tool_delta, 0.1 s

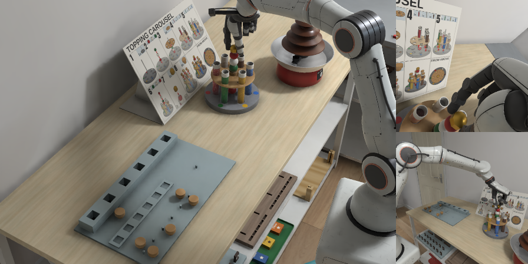R 128 1073 1679, 1 100 -1, -8 1 100, 0, tips 2 51 177, 40 81 178, 9 63 99, -14 59 88, -31 58 80. Base. Camera 1290, 0 66 76, 100 0 0

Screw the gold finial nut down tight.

Rt511508500i495491497m500500500l500500500 B500500500
